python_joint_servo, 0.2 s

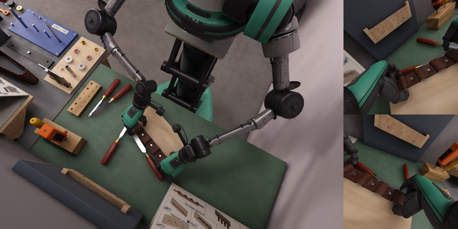R joints 46 31 -74 106 12 -81 96, 464 -40 871, 7 17 -98, 94 -34 1, 33, tips 15 14 124, 15 79 125, 6 43 75, -10 40 66, -22 39 60. L joints 39 43 -53 92 52 -47 22, 527 133 871, -5 -21 -98, -94 35 -2, 32, tips 15 -14 124, 15 -79 126, 6 -44 75, -10 -40 67, -21 -39 60. Torso joints 341. Base. Camera 610 175 1732, -30 -13 -94, -49 87 4
right.servo_j([0.802, 0.545, -1.300, 1.843, 0.211, -1.413, 1.670])
right.gripper.move(0.033)
right.move_thumb(0.015, 0.014, 0.124)
right.move_index(0.015, 0.079, 0.125)
right.move_middle(0.006, 0.043, 0.075)
right.move_ring(-0.010, 0.040, 0.066)
right.move_little(-0.022, 0.039, 0.060)
left.servo_j([0.674, 0.751, -0.919, 1.612, 0.906, -0.822, 0.385])
left.gripper.move(0.032)
left.move_thumb(0.015, -0.014, 0.124)
left.move_index(0.015, -0.079, 0.126)
left.move_middle(0.006, -0.044, 0.075)
left.move_ring(-0.010, -0.040, 0.067)
left.move_little(-0.021, -0.039, 0.060)
torso.move(0.341)
base.move(0.000, 0.000, 0.000)

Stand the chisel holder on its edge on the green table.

right.servo_j([0.801, 0.541, -1.304, 1.832, 0.207, -1.409, 1.671])
right.gripper.move(0.032)
right.move_thumb(0.015, 0.014, 0.125)
right.move_middle(0.006, 0.044, 0.074)
right.move_little(-0.021, 0.039, 0.060)
left.servo_j([0.670, 0.747, -0.923, 1.602, 0.903, -0.812, 0.381])
left.move_thumb(0.015, -0.015, 0.124)
left.move_index(0.015, -0.080, 0.126)
left.move_ring(-0.010, -0.040, 0.066)
left.move_little(-0.021, -0.039, 0.059)
